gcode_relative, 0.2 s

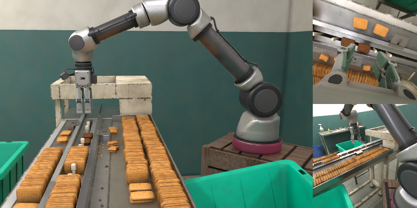R 632 -626 121, 0 -1 -100, -71 -71 1, 61. Camera 1402 318 366, -78 -60 -19, -61 79 0

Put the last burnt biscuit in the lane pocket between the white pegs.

G91 G1 X0.3 Y0.0 Z22.8
